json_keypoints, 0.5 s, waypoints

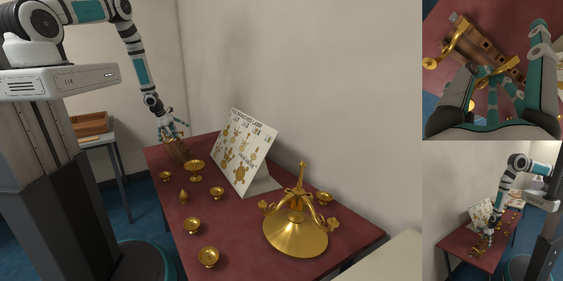R 231 516 115, 29 24 -92, 41 -91 -11, 6, tips 0 -12 145, 94 -30 144, 6 9 146, -6 9 146, -93 -30 144. Base. Camera 629 -553 544, -15 91 -40, 99 14 -7
{"arm": {"points": [195.5, 486.9, 226.1, 225.4, 528.0, 116.6, 236.1, 504.1, 113.7], "thumb": [0.0, -12.2, 145.4], "index": [93.6, -30.5, 143.7], "middle": [5.9, 8.7, 146.3], "ring": [-6.1, 8.9, 145.8], "little": [-92.7, -29.9, 143.7]}, "base": [0.0, 0.0, 0.000]}

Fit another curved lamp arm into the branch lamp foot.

{"arm": {"points": [250.7, 423.3, 256.5, 293.0, 449.6, 146.4, 284.1, 423.1, 140.4], "thumb": [0.0, 11.8, 128.3], "index": [94.2, -30.5, 143.2], "middle": [-6.2, -11.2, 130.3], "ring": [5.9, -10.2, 130.8], "little": [-89.0, -28.7, 144.9]}, "base": [0.2, -0.1, 0.000]}
